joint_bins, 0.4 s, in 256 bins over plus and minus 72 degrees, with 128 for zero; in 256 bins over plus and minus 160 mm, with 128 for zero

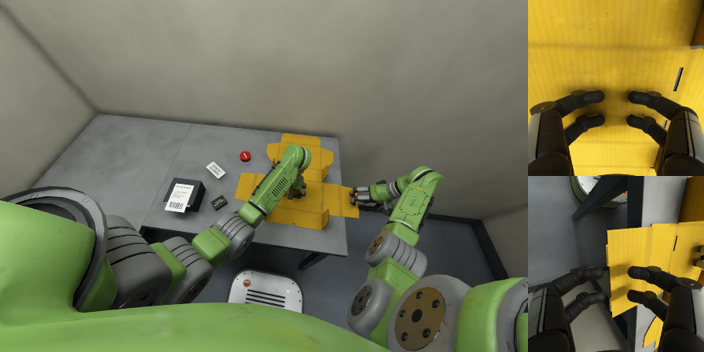R joints 30 7 43 42 157 135 14, 493 -311 3, 0 51 -86, 0 86 51, 30, tips 18 -23 130, 18 23 130, -18 23 130, -18 -23 131. L joints -29 10 28 65 134 128 74, 492 -28 0, 1 0 -100, -1 100 0, 29, tips 18 22 130, 18 -22 130, -18 -23 130, -18 23 130. Torso joints 762. Base. Head 10 58. Camera 101 10 744, 52 9 -85, 17 -98 0

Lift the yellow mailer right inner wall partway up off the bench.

120 119 131 137 132 128 137 61 128 128 128 128 128 128 128 128 128 128 128 128 128 129 127 127 129 126 129 60 128 128 128 128 128 128 128 128 128 128 128 128 128 128 128 128 128 128
